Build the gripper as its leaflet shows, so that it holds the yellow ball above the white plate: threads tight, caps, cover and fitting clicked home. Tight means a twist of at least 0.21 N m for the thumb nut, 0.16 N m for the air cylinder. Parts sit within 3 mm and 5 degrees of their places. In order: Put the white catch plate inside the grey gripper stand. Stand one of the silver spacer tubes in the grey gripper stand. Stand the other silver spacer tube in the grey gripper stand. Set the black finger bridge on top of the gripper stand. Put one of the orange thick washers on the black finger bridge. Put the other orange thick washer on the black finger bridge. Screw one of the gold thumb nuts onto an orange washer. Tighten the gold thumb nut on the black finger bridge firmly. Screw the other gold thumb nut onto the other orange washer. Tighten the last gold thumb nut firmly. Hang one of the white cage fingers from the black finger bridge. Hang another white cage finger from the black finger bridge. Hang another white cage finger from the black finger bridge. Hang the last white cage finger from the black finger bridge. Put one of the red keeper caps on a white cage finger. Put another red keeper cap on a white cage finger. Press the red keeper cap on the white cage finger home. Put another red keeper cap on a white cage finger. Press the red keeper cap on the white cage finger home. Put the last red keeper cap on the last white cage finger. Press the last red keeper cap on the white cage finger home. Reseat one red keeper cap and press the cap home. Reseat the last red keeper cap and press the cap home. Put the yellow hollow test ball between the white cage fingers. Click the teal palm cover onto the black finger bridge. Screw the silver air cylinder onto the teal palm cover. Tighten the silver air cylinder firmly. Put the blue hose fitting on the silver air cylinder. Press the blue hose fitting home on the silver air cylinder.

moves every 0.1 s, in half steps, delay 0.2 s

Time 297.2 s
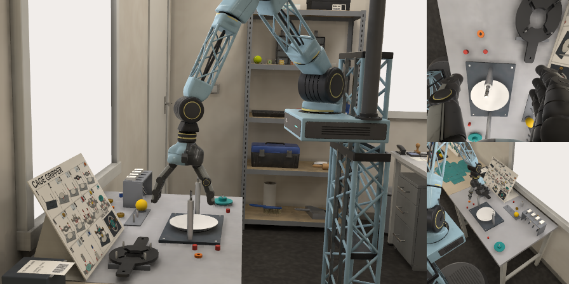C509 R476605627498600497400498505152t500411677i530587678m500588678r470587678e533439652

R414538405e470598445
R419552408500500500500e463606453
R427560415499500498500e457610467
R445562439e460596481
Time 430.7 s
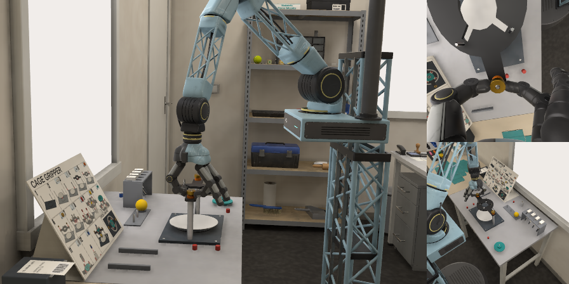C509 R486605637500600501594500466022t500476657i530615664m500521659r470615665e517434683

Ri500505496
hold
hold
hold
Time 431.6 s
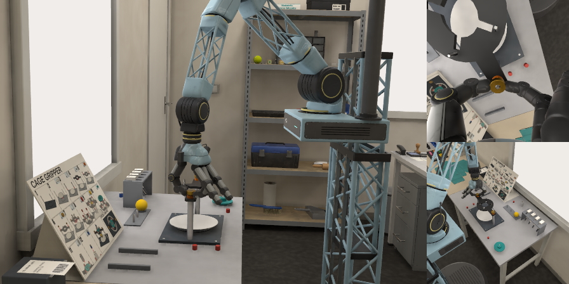C509 R486605637500600501571500430022t500476657i530626656m500521659r470626656e520433679

R501498502500614500500
R501498502500614500500
R501498502500614500500
R503498500500614500500
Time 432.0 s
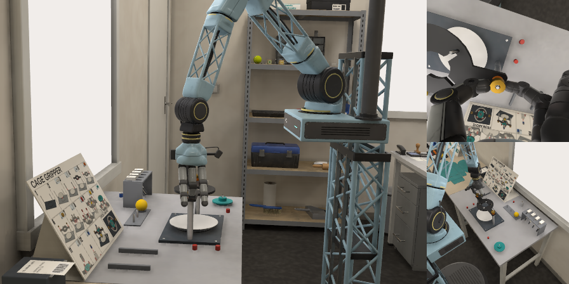C509 R486605637501600500494500400022t500476657i530626656m500521659r470626656e526432670

R503498500500614500500
R502498499500614500500e539502449
R502498499500614500500
R503498498500612500500
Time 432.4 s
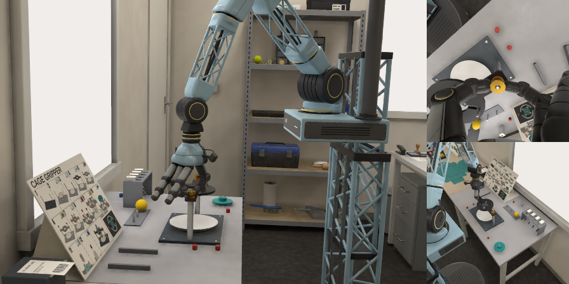C509 R486605638501600499420501440022t500476657i530626656m500521659r470626656e533432661

R503498498500612500500
R502498496500614500500
R502498496500614500500
R502498496500610500500
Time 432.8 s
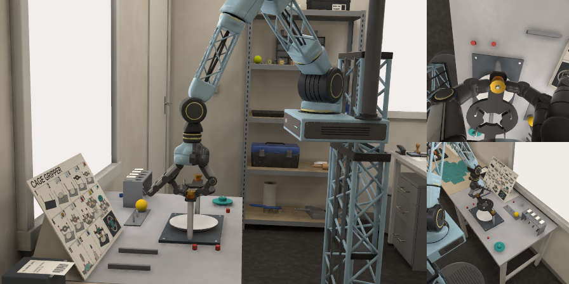C509 R487605638501600499402501520022t500476657i530626656m500521659r470626656e540433652

R500498497500604500500e546520445
R499498496500600500500
R499498496502600499500
R499498496500598500500
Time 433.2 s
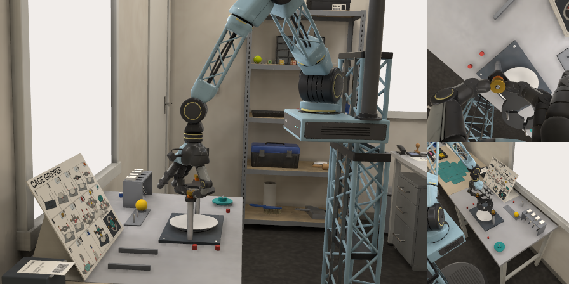C509 R487605637500600499446501584022t500476657i530626656m500522659r470626656e549437641

R499498496500596500500
R498498497500594500500
R498498497500592500500
R498498497500592500500e537532459
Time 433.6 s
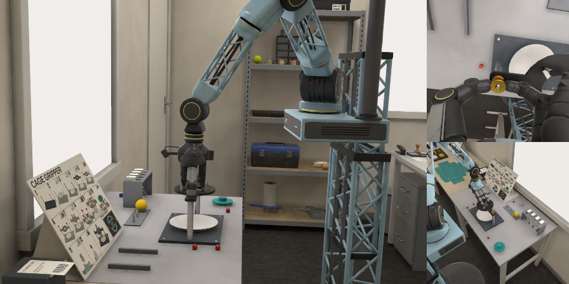C509 R487605637499600499516501599022t500476657i530626656m500522659r470626656e557442632

R498498497500590500500
R499498498500588500500
R497498500499586498500
R497498500499584498500e526532468
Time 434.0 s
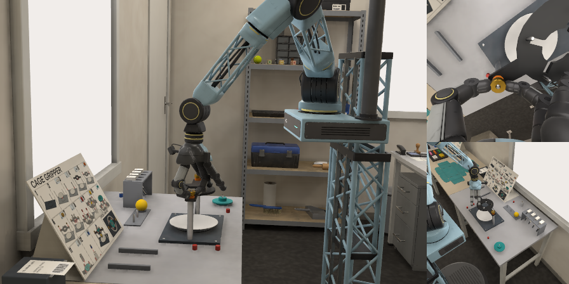C509 R487605636499600500575501567022t500476657i530626656m500522659r470626656e564448624

R497498500500576500500
R500498500500546500500
R498498501500516500500
hold
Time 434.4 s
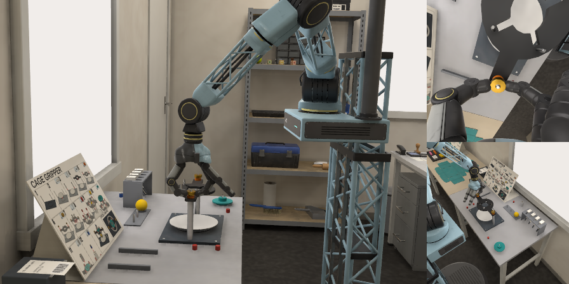C509 R487605636499600500598500520022t500476657i530626656m500522659r470626656e568454619

R500498500
Rt500511494m500481490
Rt500504498m500493497
Rt500499500m500499500
Rm500499500
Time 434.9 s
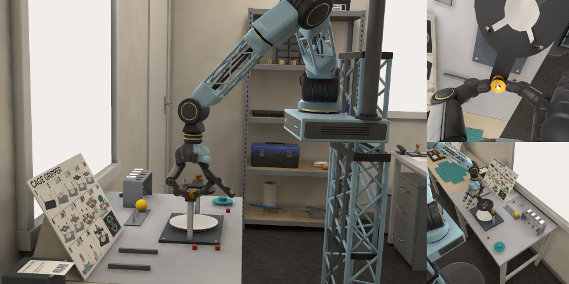C509 R487605636499600500598501520023t500476657i530626656m500523660r470626656e568454619

Rt500499500m500499500
Rm500500499
Rt500497499m500502499
Rt500494500m500505499r500499500
Ri500499501m500505500
Rt500497500m500503500
Rt500499500i500499501r500504496
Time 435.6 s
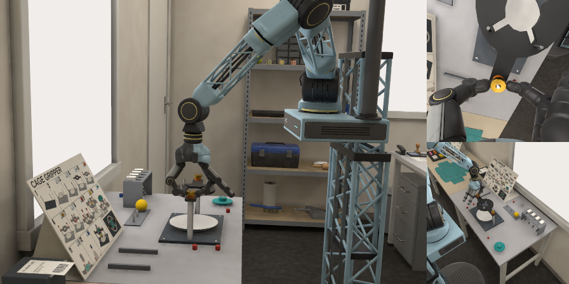C509 R486605636499600500598501520032t500471657i530626656m500527660r470623658e568454619

Rr500505496
hold
hold
R501500502500494500500r500501499
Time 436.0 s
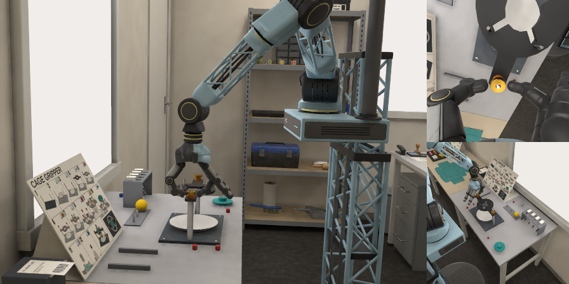C509 R487605636499600500598501520036t500469657i530625657m500529660r470623659e568454619

R501500502500468500500
R501500502500438500500
R501498502500420500500e478476524
R501498502500414500500
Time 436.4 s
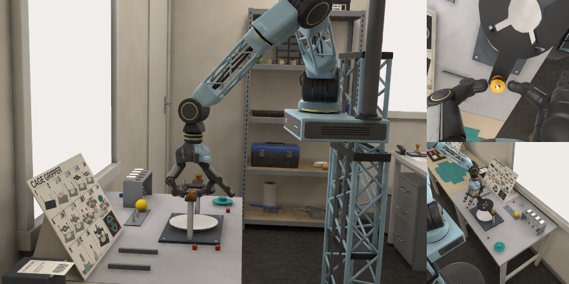C509 R487605636499600500593501536036t500469657i530625657m500529660r470625657e566451622

R503498500500412500500
R500498503501410502500
R500500503501410502500
R501500502500408500500e472476532
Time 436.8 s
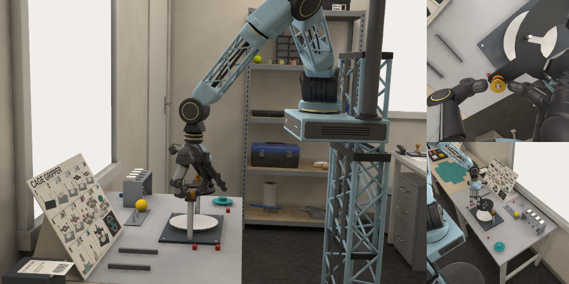C509 R487605636499600500553501585036t500469657i530625657m500529660r470625657e560445628

R501500502502408499500
R500498503502406499500
R500498503500404500500
R500498503500402500500
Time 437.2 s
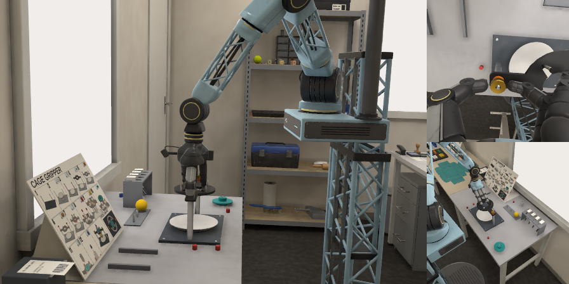C509 R487605637499600500487500599036t500469657i530625657m500529660r470625657e554440635

R498498501500400500500
R498500501500398500500
R498500501500394500500
R498500501500390500500
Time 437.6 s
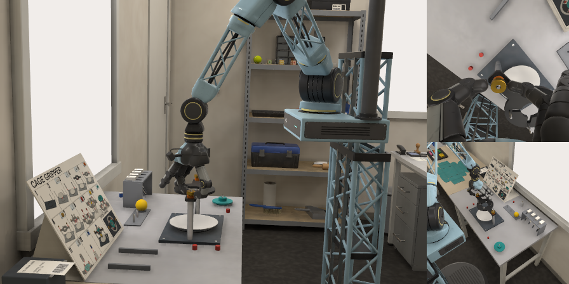C509 R487605637500600500423500564036t500469657i530625657m500529660r470625657e545435646

R498498501500388500500e465490543
R498500501502388499500
R498500501502388499500
R497500500500388500500
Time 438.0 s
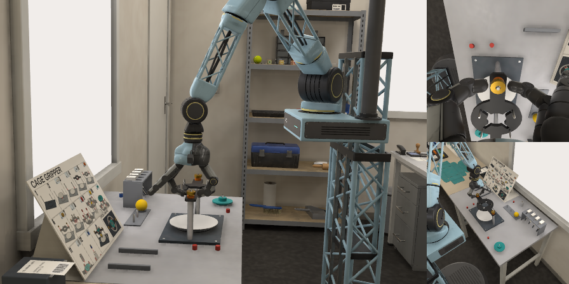C509 R487605637500600499401500487036t500469657i530625657m500529660r470625657e538433655

R497500500500388500500
R500500500500388500500
R500500500500388500500
R500498500500388500500
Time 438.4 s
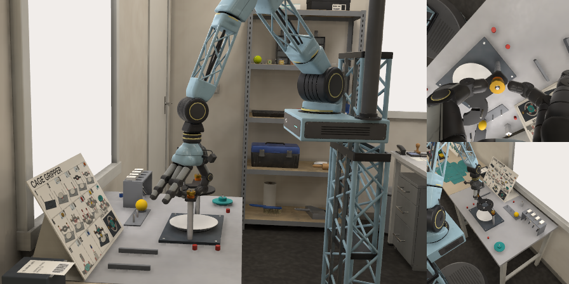C509 R486605637500600500445500417036t500469657i530625657m500529660r470625657e530432664

R499498498502388499500
R500500497502390499500e473504536
R502502499500402500500
R502500499500420500500
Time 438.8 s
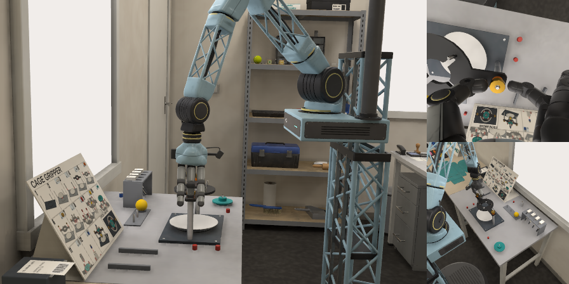C509 R486605637501600501526501403036t500469657i530625657m500529660r470625657e524432673

R500500500500454500500
R500500500
hold
hold
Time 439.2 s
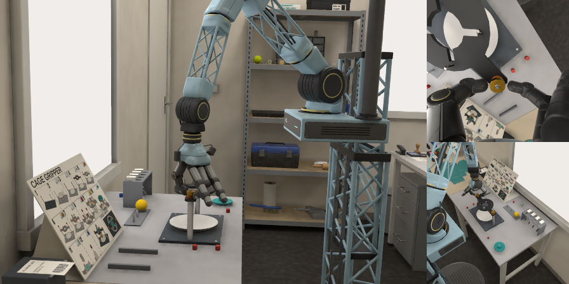C509 R486605637500600501568501427036t500469657i530625657m500529660r470625657e521433677

Rt500502500m500499500
R498500501t500505500m500495500
hold
Rm500495500
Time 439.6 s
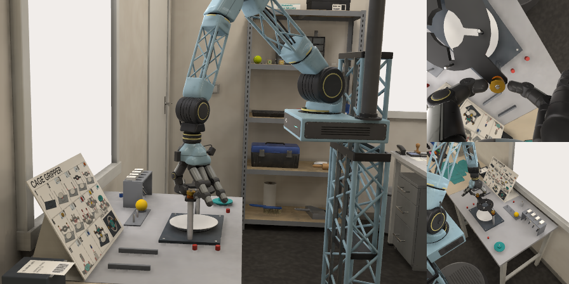C509 R486605637500600501567501426033t500471657i530625657m500528660r470625657e521433677

Rt500503500m500495500
Rm500499500
Rt500500499i500499501m500496498r500499501
Rt500507496i500496503m500486493r500496504
Rt500513493i500493506m500477487r500493506
Rt500514493i500493506m500475486r500491507
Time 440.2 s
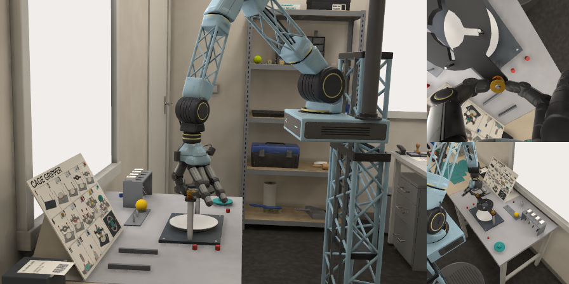C509 R486605637500600501567501426026t500474657i530625657m500523660r470624657e521433677

R498498501t500516492i500492506m500475486r500491507
Rt500516493i500492506r500494504
Ri500492506r500497502
Ri500492505
